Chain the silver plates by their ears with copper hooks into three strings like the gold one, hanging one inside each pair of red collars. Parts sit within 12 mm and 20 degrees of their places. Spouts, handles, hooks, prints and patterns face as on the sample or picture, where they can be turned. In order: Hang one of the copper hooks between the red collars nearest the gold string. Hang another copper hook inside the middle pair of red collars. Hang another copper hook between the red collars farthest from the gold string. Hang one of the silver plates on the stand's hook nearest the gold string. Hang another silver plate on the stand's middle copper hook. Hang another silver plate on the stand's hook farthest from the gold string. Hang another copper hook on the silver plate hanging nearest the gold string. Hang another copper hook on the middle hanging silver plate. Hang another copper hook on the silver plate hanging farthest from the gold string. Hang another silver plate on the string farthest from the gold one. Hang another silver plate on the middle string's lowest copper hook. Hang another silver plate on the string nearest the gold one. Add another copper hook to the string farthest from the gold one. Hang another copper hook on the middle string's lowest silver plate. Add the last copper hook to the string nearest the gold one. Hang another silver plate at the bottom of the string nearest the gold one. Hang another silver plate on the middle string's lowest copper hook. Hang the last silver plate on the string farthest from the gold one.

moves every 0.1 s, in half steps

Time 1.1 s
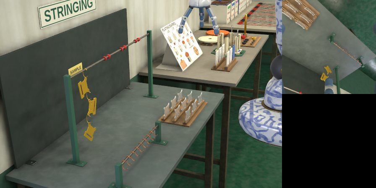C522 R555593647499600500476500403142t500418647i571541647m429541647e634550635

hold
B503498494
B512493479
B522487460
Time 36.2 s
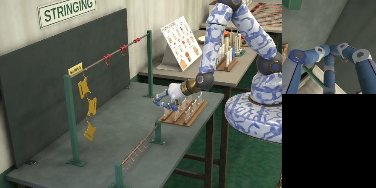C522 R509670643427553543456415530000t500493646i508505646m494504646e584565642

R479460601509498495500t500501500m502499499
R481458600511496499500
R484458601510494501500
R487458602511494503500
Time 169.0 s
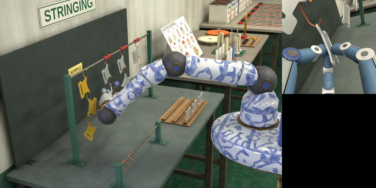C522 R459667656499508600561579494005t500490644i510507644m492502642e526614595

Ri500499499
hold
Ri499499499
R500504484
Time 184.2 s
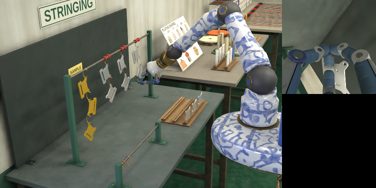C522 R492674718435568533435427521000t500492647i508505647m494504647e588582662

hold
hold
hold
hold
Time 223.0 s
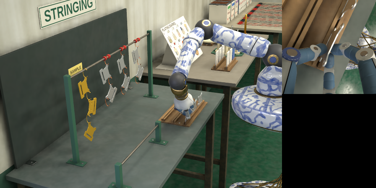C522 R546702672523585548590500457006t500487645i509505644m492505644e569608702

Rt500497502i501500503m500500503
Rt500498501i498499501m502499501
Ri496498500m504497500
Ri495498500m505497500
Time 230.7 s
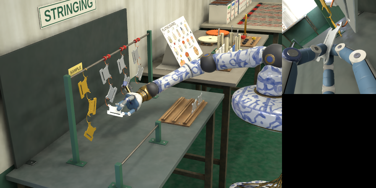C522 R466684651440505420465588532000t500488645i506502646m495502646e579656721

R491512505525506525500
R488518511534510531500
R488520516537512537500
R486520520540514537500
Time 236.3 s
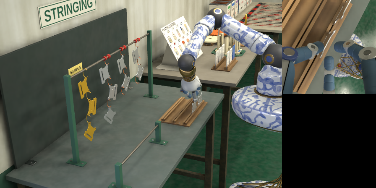C522 R556689694521585548592500460021t500482647i516509646m484509647e586600723

R505532504
R500512500500502500500
hold
hold
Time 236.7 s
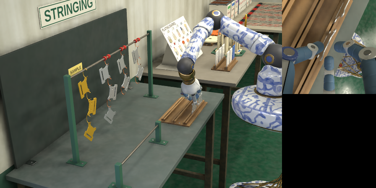C522 R556692694522585548591500458021t500482647i516509646m484509647e584602723

R500516500
R500534500500502500500
R499540498
R499534498t500502500i498499500m502499500
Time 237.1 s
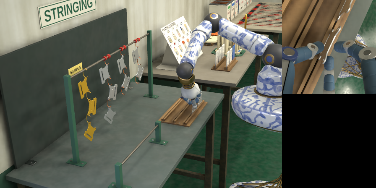C522 R556698694523585548590500457021t500482647i516509646m484509647e582605722

R502526499t500503499i496498498m505497498e493520504
R500518500t500501500i499499500m501499500e497518506
R500510500t500504499i496498498m505497498
Rt500500501i501500501m499501501
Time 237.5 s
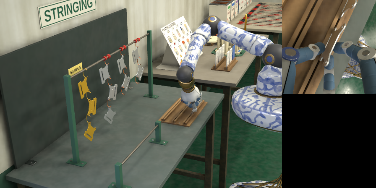C522 R556702694523585548590500457013t500485646i513507645m488507646e581609723

hold
Rt500501500i500500501m500500501
Rt500505500i497498501m503498501
Rm504497500
Rt500505500i496498500m505497500
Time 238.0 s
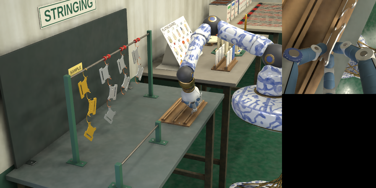C522 R556702694523585548590500457009t500488647i512507647m489507647e581609723

Rt500505500i495497500m505497500
Rt500500499i495497500m503498500
Rt500499499i495497499m500499499
Rt500503498i498498498m503498498
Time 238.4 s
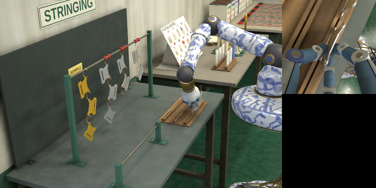C522 R556702694523585548590500457004t500488647i508505648m492505647e581609723

Rt500510497i494496496m508495496
Rt500514494i489493492m514491492
R500496500t500515492i485490489m516489489
R500488500
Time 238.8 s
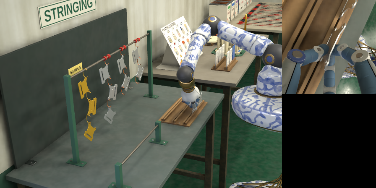C522 R556702694523585548590500457000t500491647i506505646m495505646e581609723

R501474502
R501456502t500513493m514489490
R500438500i486489490
R500422500e526454501
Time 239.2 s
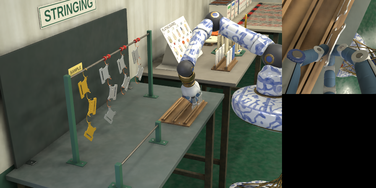C522 R556693694522585548590500457000t500491646i506505646m495505646e584602723

R500416500e529456502
R501444502
R501478502
hold
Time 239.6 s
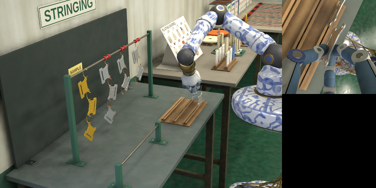C522 R556682694522585548590500457000t500491646i506505646m495505646e588596723

Ri487489491m513488490
R496500498499498503500
R476504495494484513500
R456508491487468526500
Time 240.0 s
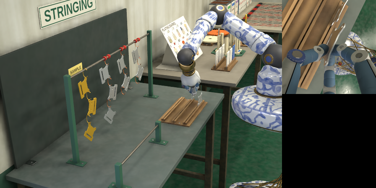C522 R554682693517586547592503461000t500491647i506504646m495504646e589596723

R446508489482460533500
R443508489481458536500i485491489m515490489e537500537
R442506487481456536500e537510541
R441506485483456535500e538516543
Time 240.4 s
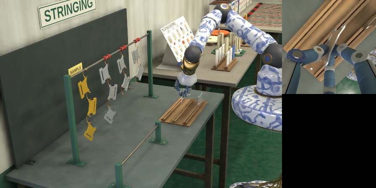C522 R541684691484592537597522488000t500491647i506505646m495505646e595596730

R443504484484458537500e539522545
R443502484485458538500
R445500485485458538500
R445502485485458538500
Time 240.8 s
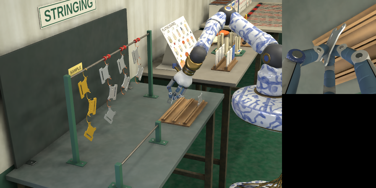C522 R528684688452586518588546512000t500491647i506505646m495505646e602601738

R447500484486458540500
R448498486486456540500
R452496488488456539500
R452494488489458541500
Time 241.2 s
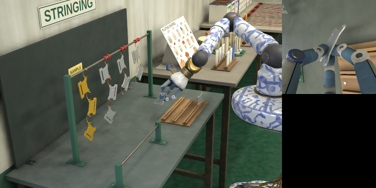C522 R517684685429570494566569530000t500491647i506505646m495505646e611611746

R455494489489458541500
R457494490489456541500
R459494493490456540500
R460494495490456540500
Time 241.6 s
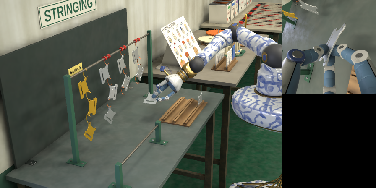C522 R507682682419548467533585541000t500491647i506505646m495505646e618627752

R463494496492456539500
R464494497491456537500
R466494496491456537500
R467494498491456537500
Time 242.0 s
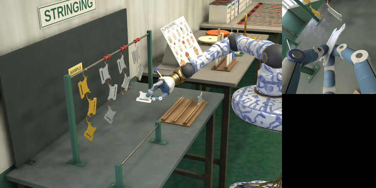C522 R500680680424524440497591541000t500491647i506505646m495504646e617640752

R466494501492460534500
R463494503494464531500
R457498506496474521500
R450500510498486513500
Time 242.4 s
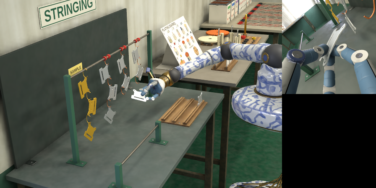C522 R493679681439507421468589533000t500491647i506505646m495504646e607649747

R452504513498494505500
R461506513
R477504508
hold
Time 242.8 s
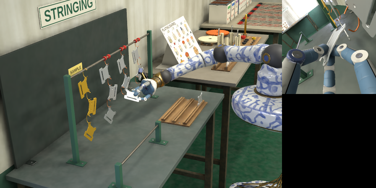C522 R485680683441505420465588532000t500491647i506505646m495504646e599650742

hold
hold
R497502495
R494506490
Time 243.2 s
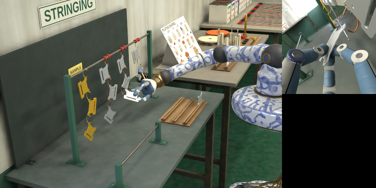C522 R484680683440505420465588532000t500491647i506505646m495504646e598650742

R493508492
R496508498
R498504501
hold
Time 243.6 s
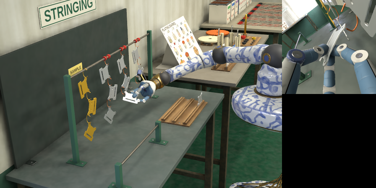C522 R483681682440505420465588532000t500491647i506505646m495504646e597651741

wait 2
R500500500
R498502501
R498504501
R498506501
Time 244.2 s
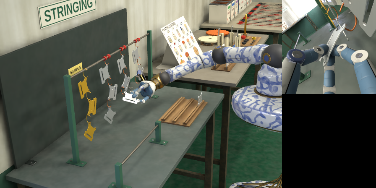C522 R483682682440505420465588532000t500491647i506505646m495504646e597652740

R498504501
R497504499
R497504499
R498504501
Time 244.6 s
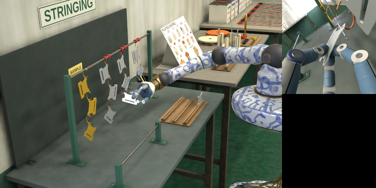C522 R483683682440505420465588532000t500491647i506505646m495504646e596652740

R498502501
hold
hold
hold
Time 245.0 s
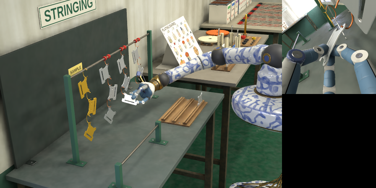C522 R482684682440506420465588532000t500491647i506505646m495504646e596653739

R497506506511502512500
R493514511525502525500
R488520516536502530500
R487522517539504533500
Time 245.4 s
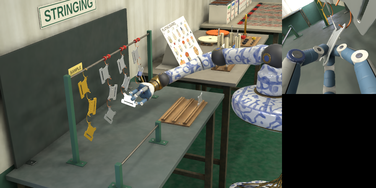C522 R481686684439509422455577545000t500491647i506505646m495504646e596653739

R486522520541504536500
R486522524541504536500
R487520526541504536500
R489516525543504535500
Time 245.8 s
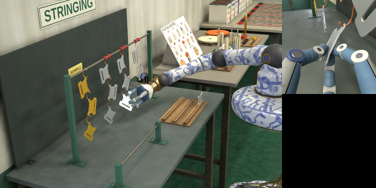C522 R478691689433516427440547565000t500491647i506505646m495505646e597656739

R491510521539504533500
R492506518535502529500t500510495i489493493m512492493
R497504511520500519500t500504499i496497498m504497498
Rt500499500i501500500m499500500
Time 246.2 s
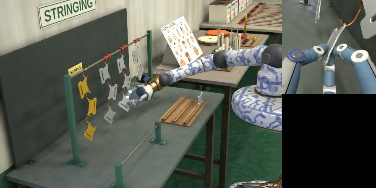C522 R476693693429519433435517574000t500491647i506505646m494505647e599657740

Ri501501500m499501500
Rt500499499i501501499m498501499
Rt500498499i502501499
Rt500495500i505502500m494503500
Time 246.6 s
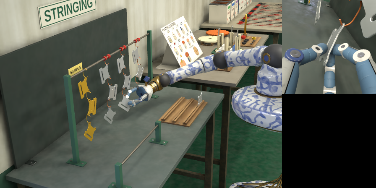C522 R476693693429518432435517574005t500488647i508506646m493506646e599658740

Rt500493499i506502500m492503500
Rt500496500i505502501
hold
Rm499500500
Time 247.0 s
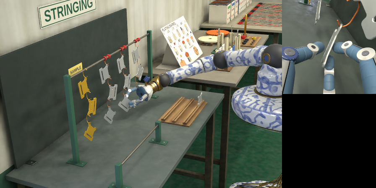C522 R476693693429518432435517574018t500483646i513508646m485509646e599658740

Ri501500500
hold
hold
R512506514
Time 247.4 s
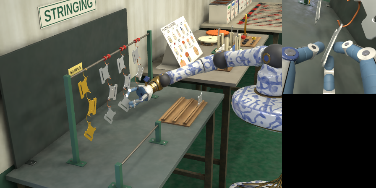C522 R476693693429518432435517574018t500483647i514508646m485509646e599658740

R529512527
R544512533
R553504525502502499500
R563494515500504496500
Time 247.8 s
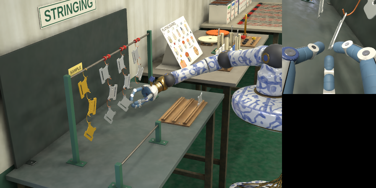C522 R484695698428519433435517574018t500483647i514508646m485509646e607658744

R572482510497508490500t500499500i502501500m499501500
R570478513493520479500
R564478519488532467500
R559480524487540461500t500499500
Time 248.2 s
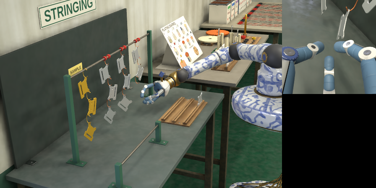C522 R498691701422526443450529582020t500482647i516509646m485509646e622648753

R556482526487546461500
R552484523488550463500
R551486521488552463500
R549488518489552465500
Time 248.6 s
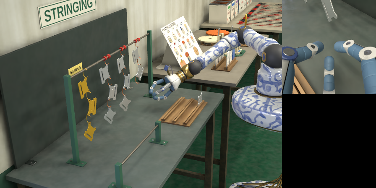C522 R509688707416543468490546588021t500481647i516509646m484510646e630627755

R548490516490554466500e498402485
R546490513492556470500e485412478
R545492511493556472500
R546494508491556473500
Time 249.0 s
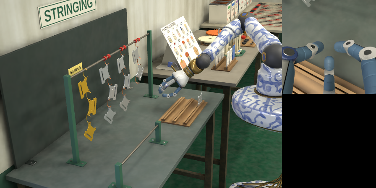C522 R519687711420560497534549580021t500481647i516509646m484510646e629610752

R545494507491558473500
R547494506492558474500
R546494504492558474500
R549494505494560473500e453462467
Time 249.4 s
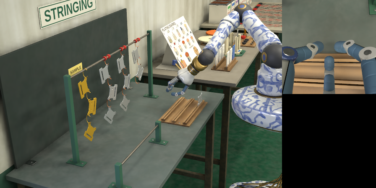C522 R530686713437574522571545554021t500481647i516509646m484510646e622598746

R549494502494560473500
R551496501496558472500
R554496502496556472500
R556496501499556473500e457488474
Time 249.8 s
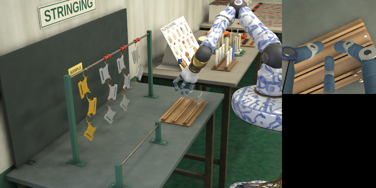C522 R543686714465585540594530518021t500481647i516509646m484510646e614592739

R556498501500556472500e458498478
R558498501502556471500e460498479
R559498503504554470500e463500480
R558502504506550474500e466506485
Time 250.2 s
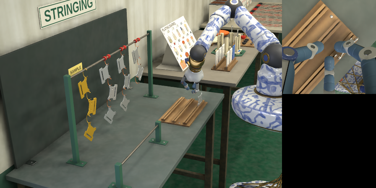C522 R557686715500588548597511480021t500481647i516509646m484510646e608591735

R550510504505542476500e469514490
R532526500505530484500e470524496
R516538500501516490500
R504530500500506496500
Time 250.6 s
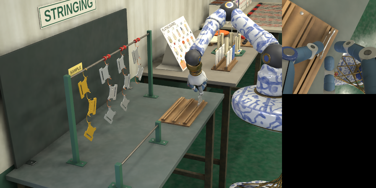C522 R566691716521585548591500459021t500481647i516509646m484510646e602595734

hold
R499502498500500500500
hold
R500502500
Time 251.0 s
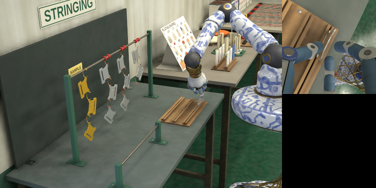C522 R566692715522585548591500458021t500481647i516509646m484510646e601596734

R498516501501502502500
R496532500501504502500
R497538499
R500534500t500502500i498499500m501499500
